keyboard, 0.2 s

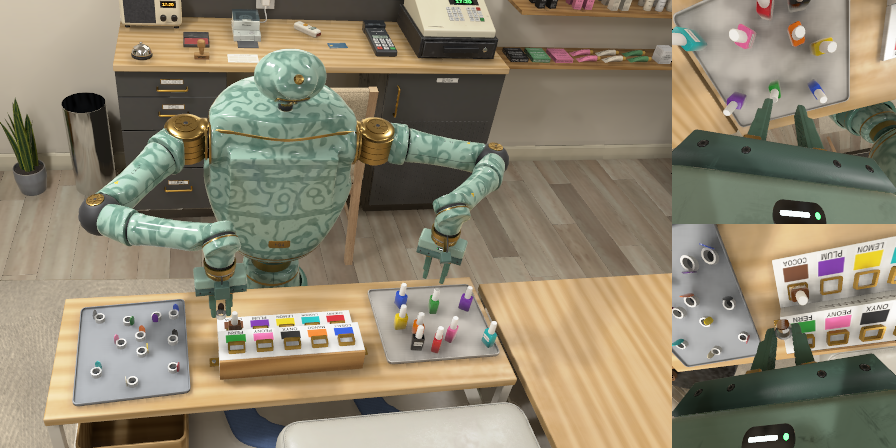R -156 1138 1074, 0 100 -1, 97 0 24, 22. L 356 1135 1239, -1 100 0, -94 -1 34, 32. Base. Camera 1268, 6 62 78, 100 -9 0

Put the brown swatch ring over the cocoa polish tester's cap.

R> d10 r4 w14 q1 x22 L> d46 f2 w11 e2
